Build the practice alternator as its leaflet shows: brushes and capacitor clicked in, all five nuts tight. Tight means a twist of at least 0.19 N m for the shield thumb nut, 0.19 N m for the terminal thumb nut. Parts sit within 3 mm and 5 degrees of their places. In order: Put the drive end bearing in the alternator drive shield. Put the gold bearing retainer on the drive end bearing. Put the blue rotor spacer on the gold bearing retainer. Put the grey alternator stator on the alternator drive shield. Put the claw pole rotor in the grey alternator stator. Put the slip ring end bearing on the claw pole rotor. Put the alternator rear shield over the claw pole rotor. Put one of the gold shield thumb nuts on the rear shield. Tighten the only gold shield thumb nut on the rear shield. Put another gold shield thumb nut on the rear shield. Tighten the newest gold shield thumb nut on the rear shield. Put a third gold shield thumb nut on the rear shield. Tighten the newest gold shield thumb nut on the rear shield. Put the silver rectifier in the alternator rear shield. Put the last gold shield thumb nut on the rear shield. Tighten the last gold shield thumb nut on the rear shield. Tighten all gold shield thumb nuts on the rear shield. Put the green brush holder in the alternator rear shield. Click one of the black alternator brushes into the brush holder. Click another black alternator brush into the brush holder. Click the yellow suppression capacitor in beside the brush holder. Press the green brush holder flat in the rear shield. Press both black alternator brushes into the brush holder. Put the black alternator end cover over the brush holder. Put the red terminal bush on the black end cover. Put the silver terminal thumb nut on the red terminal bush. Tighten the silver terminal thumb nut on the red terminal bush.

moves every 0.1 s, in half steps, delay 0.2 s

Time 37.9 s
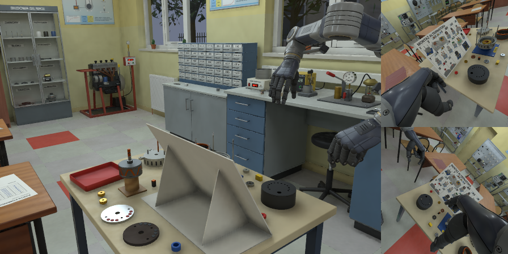C516 R588557522500600500438500422096t515488623i521606624m504606625r487607622l472604602e607494473 L597583433499595531600500503023t515480624i515427625m506457574r490460566l478461560e676570370

B499549478
B498546480
B498542482
B499538484
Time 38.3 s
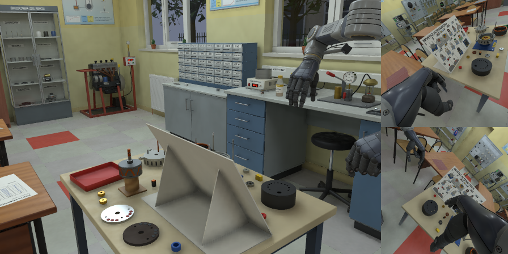C516 R597557510500600500433500425096t515488623i521606624m504606625r487607622l472604602e613494462 L602583421501595531600500497023t515480624i515427625m506457574r490460566l478461560e676570356

B499534485
B499530487
B499525489
B499520491
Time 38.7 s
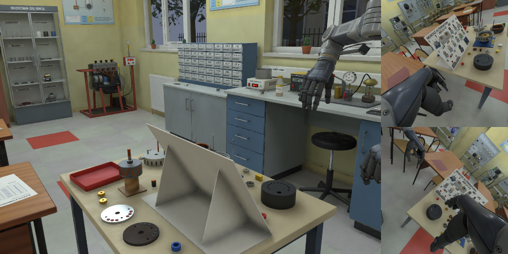C516 R605557500500600500430500429096t515488623i521606624m504606625r487607622l472604602e618494450 L605583410503595531600500492023t515480624i515427625m506457574r490460566l478461560e676570341

B499516493
B499511495
B500507497
hold
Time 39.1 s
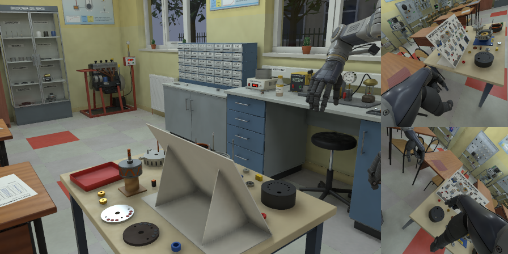C516 R608557495500600500428500431096t515488623i521606624m504606625r487607622l472604602e621494444 L606583405504595531599500490023t515480624i515427625m506457574r490460566l478461560e676570333

B504501499
B509503497
B516505494
B521507492
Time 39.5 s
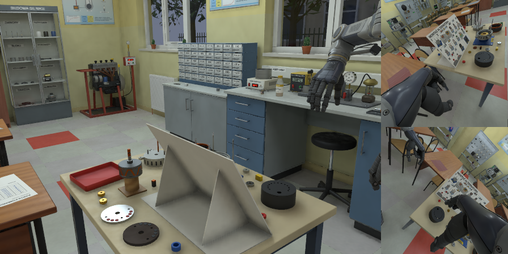C516 R608557494499600500428500431096t515488623i521606624m504606625r487607622l472604602e620494442 L605583405504595531599500489023t515480624i515427625m506457574r490460566l478461560e673570331

B527509490
B532512489
B537513487
B542514485
